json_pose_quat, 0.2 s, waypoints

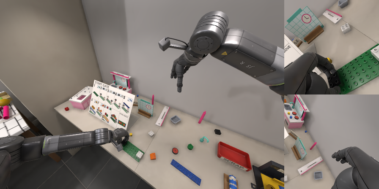R 477 -134 1258, 0 0 -100, 100 0 0, 96, tips 15 -12 123, 21 106 124, 4 106 125, -13 107 122, -28 104 102. L 423 137 830, 0 -3 -100, -84 54 -1, 26, tips 16 -26 124, 23 -67 125, 6 -67 125, -11 -42 56, -22 -41 52. Base. Camera 80 3 1484, 80 3 -60, 3 -100 0
{"right": {"position": [0.477, -0.134, 1.258], "rotation": [0.000, -0.708, -0.707, 0.002], "gripper": 0.096, "thumb": [0.015, -0.012, 0.123], "index": [0.021, 0.106, 0.124], "middle": [0.004, 0.106, 0.125], "ring": [-0.013, 0.107, 0.122], "little": [-0.028, 0.104, 0.102]}, "left": {"position": [0.423, 0.137, 0.830], "rotation": [0.009, 0.482, -0.876, 0.011], "gripper": 0.026, "thumb": [0.016, -0.026, 0.124], "index": [0.023, -0.067, 0.125], "middle": [0.006, -0.067, 0.125], "ring": [-0.011, -0.042, 0.056], "little": [-0.022, -0.041, 0.052]}, "base": [0.000, 0.000, 0.000]}

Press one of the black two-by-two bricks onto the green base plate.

{"left": {"position": [0.422, 0.137, 0.827], "gripper": 0.011, "thumb": [0.019, -0.054, 0.114], "index": [0.022, -0.052, 0.121], "middle": [0.005, -0.055, 0.121], "ring": [-0.010, -0.043, 0.057]}}
